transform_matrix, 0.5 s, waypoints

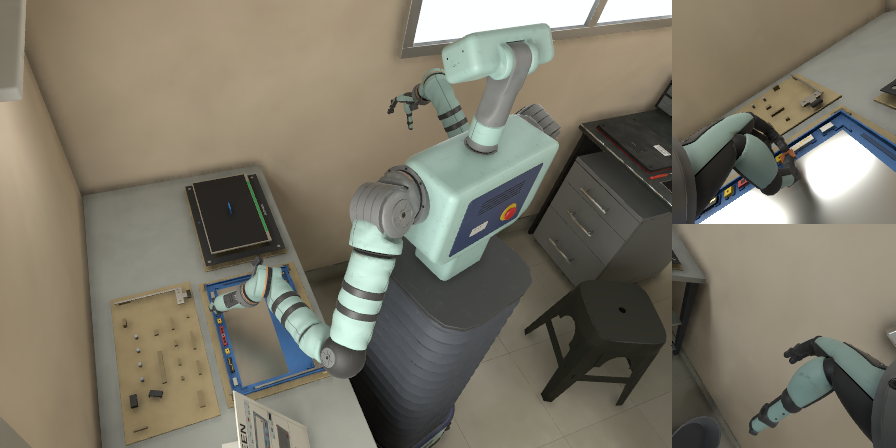R 467 -277 1062, 0 0 -100, 100 0 0, 81, tips 13 -10 103, 18 89 104, 3 90 105. L 254 480 856, 29 -7 -95, -25 -97 -1, 2, tips 15 -27 91, 16 -48 92, 5 -37 55. Base. Camera -448 761 2005, 51 -45 -73, -59 -80 9
right matrix: 0.000 1.000 -0.002 0.467 1.000 0.000 0.000 -0.277 0.000 -0.002 -1.000 1.062; gripper: 0.081; thumb: 0.013 -0.010 0.103; index: 0.018 0.089 0.104; middle: 0.003 0.090 0.105
left matrix: 0.923 -0.251 0.293 0.254 -0.241 -0.968 -0.067 0.480 0.300 -0.008 -0.954 0.856; gripper: 0.002; thumb: 0.015 -0.027 0.091; index: 0.016 -0.048 0.092; middle: 0.005 -0.037 0.055
base: 0.000 0.000 0.000

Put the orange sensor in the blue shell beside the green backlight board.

right matrix: 0.000 1.000 -0.002 0.467 1.000 0.000 0.001 -0.278 0.001 -0.002 -1.000 1.061
left matrix: 0.925 -0.242 0.293 0.221 -0.233 -0.970 -0.066 0.360 0.300 -0.008 -0.954 0.854; gripper: 0.000; thumb: 0.015 -0.031 0.088; index: 0.016 -0.044 0.091
